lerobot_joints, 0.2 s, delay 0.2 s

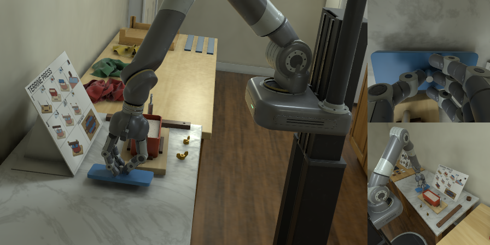R joints -10 41 18 111 -42 33 55, 547 207 902, 11 -2 -99, 98 -19 11, 10, tips 0 -17 176, 30 9 177, 0 16 179, -30 7 177. Torso joints 839. Base. Camera 499 1676 1654, -7 -92 -38, -99 4 11
{"j1.pos": -10.0, "j2.pos": 40.7, "j3.pos": 17.9, "j4.pos": 111.1, "j5.pos": -41.6, "j6.pos": 32.7, "j7.pos": 54.9, "grip.pos": 7, "thumb_x.pos": 0.0, "thumb_y.pos": -17.1, "thumb_z.pos": 175.8, "index_x.pos": 30.3, "index_y.pos": 8.6, "index_z.pos": 177.2, "middle_x.pos": 0.0, "middle_y.pos": 16.4, "middle_z.pos": 179.1, "ring_x.pos": -30.3, "ring_y.pos": 7.2, "ring_z.pos": 177.3, "t1.pos": 839.2, "forward.pos": 0.0, "left.pos": 0.0, "turn_left.pos": 0.0}

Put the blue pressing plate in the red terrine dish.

{"j1.pos": -6.4, "j2.pos": 29.9, "j3.pos": 18.1, "j4.pos": 110.7, "j5.pos": -32.6, "j6.pos": 46.1, "j7.pos": 59.6, "grip.pos": 0, "thumb_x.pos": 0.0, "thumb_y.pos": -11.3, "thumb_z.pos": 173.5, "index_x.pos": 30.3, "index_y.pos": 7.7, "index_z.pos": 177.2, "middle_x.pos": 0.0, "middle_y.pos": 10.3, "middle_z.pos": 177.0, "ring_x.pos": -30.3, "ring_y.pos": 6.5, "ring_z.pos": 177.4, "t1.pos": 839.5, "forward.pos": -0.1, "left.pos": 0.0, "turn_left.pos": 0.0}
